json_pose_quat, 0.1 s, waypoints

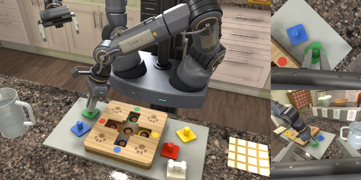R 290 -319 256, 71 62 -34, 63 -77 -10, 110. L 420 -152 55, 22 -26 -94, -76 -65 0, 17. Camera 970 233 662, -73 -28 -63, -35 94 -1
{"right": {"position": [0.290, -0.319, 0.256], "rotation": [0.230, -0.781, -0.248, -0.525], "gripper": 0.110}, "left": {"position": [0.420, -0.152, 0.055], "rotation": [0.073, 0.896, -0.410, 0.157], "gripper": 0.017}}

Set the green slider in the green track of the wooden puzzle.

{"right": {"position": [0.290, -0.318, 0.256], "rotation": [0.231, -0.781, -0.248, -0.526]}, "left": {"position": [0.422, -0.145, 0.086], "rotation": [0.073, 0.896, -0.409, 0.157], "gripper": 0.000}}
